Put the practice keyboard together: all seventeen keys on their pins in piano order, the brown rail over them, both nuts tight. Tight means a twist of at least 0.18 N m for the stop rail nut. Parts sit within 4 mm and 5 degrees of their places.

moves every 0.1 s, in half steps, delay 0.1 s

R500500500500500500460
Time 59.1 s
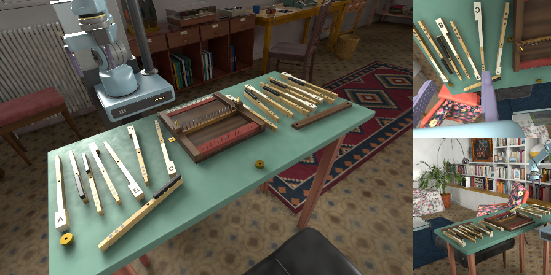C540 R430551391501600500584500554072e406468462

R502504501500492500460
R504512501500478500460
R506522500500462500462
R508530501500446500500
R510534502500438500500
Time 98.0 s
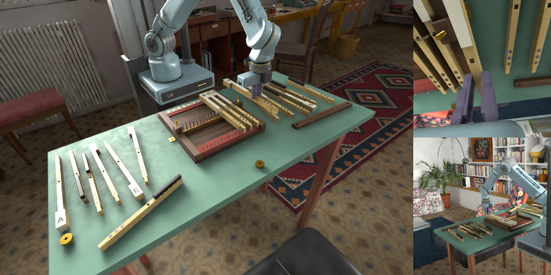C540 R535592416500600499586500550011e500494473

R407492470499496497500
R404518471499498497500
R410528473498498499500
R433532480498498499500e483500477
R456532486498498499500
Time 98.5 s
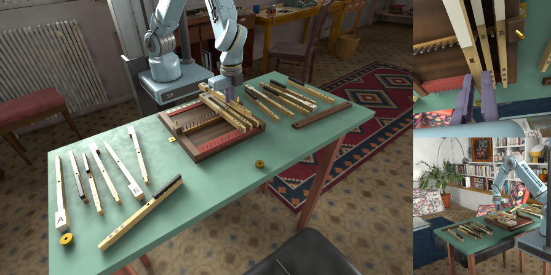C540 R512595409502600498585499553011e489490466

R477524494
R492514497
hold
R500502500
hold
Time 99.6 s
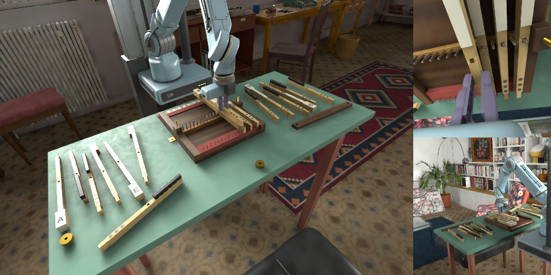C540 R508601408500600499585500553011e490492463

R500510500
R500510500500502500500
R498510499
R498510499
R500510500502500501500
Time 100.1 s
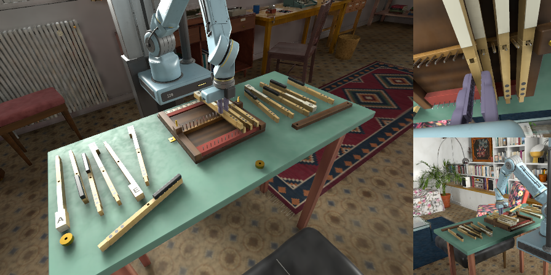C540 R508603408500600499585500552011e491494462

R500510500504500501500
R501510498503500503500
R501510498503500503500
R500510500
R499508502
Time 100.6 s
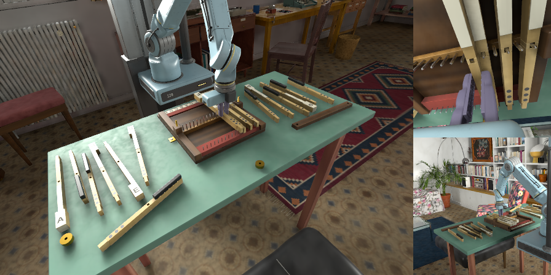C540 R508606408498600502585500552011e493496460

hold
hold
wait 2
R500502500500500500510
R500502500500500500507
hold
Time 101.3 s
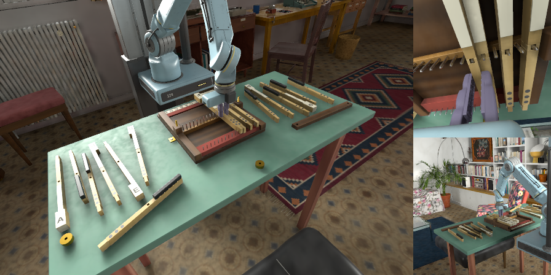C540 R508606408499600502585500552018e493496460

hold
R500498500
R502480501502498501500
R507458505500492500508
R520454516500472500500
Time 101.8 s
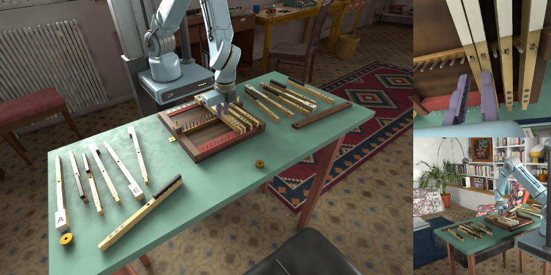C540 R509604408498600502585500553018e491494462

R532464529500450500500
R538474535500438500500
R539478538501434498500
R539482538501434498500
R539488538501434498500
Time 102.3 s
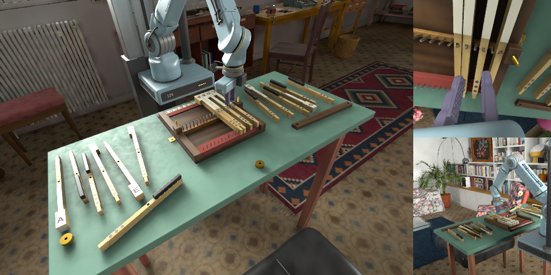C540 R518595416498600501548500588026e489489468

R539492538501434498500
R539496538500434500500
R539502538500434500500
R539508538501434498500
R538512535501436498500
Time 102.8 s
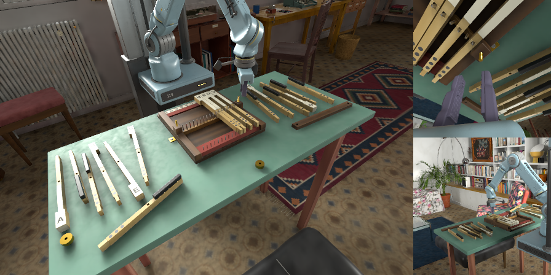C540 R529594427498600500487500599026e489488469

R539514538501434498500e514508503
R541516539501434498500
R539516538500434500500
R538516537502434501500
R539516538503434499500
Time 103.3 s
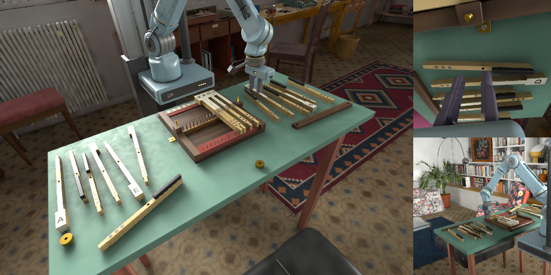C540 R539598437499600499431500572026e492490469

R539516538501434498500
R539516538501434498500
R539518538503436499500
R538516535503436499500
R539516538500434500500
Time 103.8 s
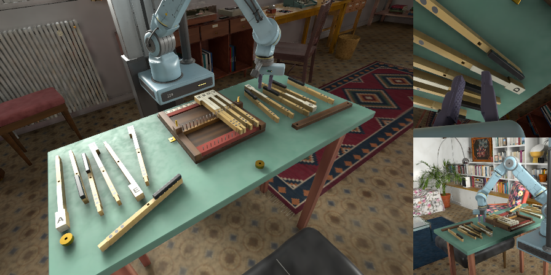C540 R550603447500600500402500518026e497495467

R539516540500434500500
R538516537503436499500
R536516535503440499500
R530514528500450500500
R522510521500464500500
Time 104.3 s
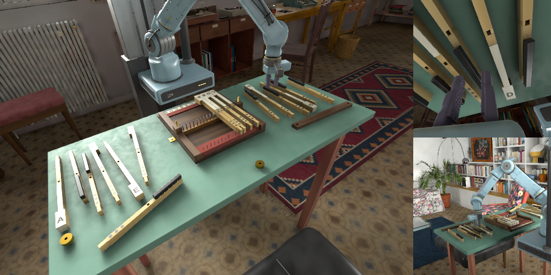C540 R560607457500600500409500460026e503501466

R512506513501478498500
R506504507500490500500
R501502503500496500500
R502500501
hold
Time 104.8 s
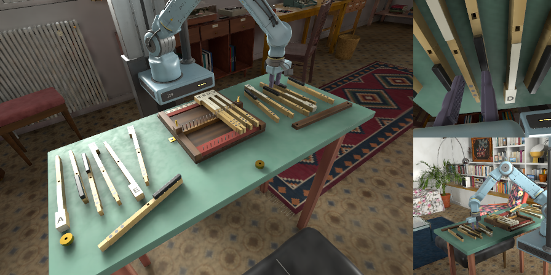C540 R563608460500600500416500446026e504502465

hold
R511504506500500500492e510504508
R521508512e519510511
R525518513e523518508
R520528509500502500500
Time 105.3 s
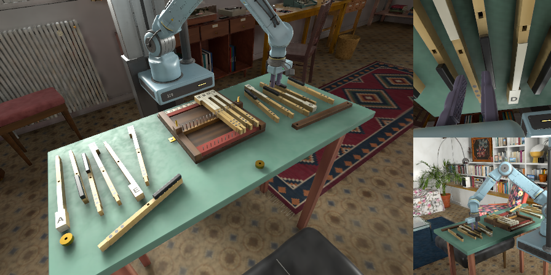C540 R566609462500600500416500446018e507504467

R511530506
R503526503
R500520500
R500512500
R500506500
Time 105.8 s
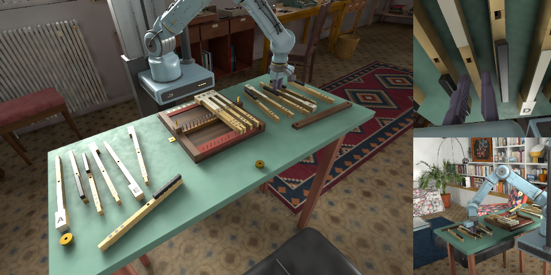C540 R568616463500600500415500447018e510508467

R500502500500500500482
hold
hold
hold
hold
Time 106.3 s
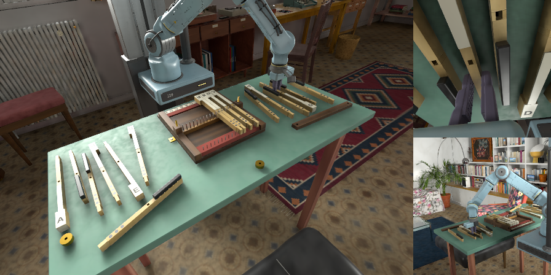C540 R568616463500600500415500447011e511509467

hold
R500496500
R500476500
R497454497500504500500
R486440486500520500500
